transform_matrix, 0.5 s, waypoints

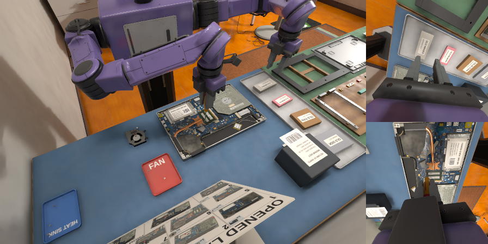R 445 98 935, 0 0 -100, -95 -31 0, 16. L 350 429 922, 0 0 -100, 93 37 0, 34. Base. Camera 846 -97 1390, -60 16 -78, 31 95 -4
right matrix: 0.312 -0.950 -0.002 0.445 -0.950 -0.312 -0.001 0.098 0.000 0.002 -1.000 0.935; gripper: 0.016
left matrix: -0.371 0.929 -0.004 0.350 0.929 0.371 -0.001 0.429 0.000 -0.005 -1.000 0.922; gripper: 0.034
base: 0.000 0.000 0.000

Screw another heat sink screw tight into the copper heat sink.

right matrix: 0.312 -0.950 0.000 0.446 -0.950 -0.312 -0.002 0.098 0.001 0.001 -1.000 0.936; gripper: 0.000
left matrix: -0.371 0.929 -0.005 0.350 0.929 0.371 -0.001 0.429 0.000 -0.005 -1.000 0.922
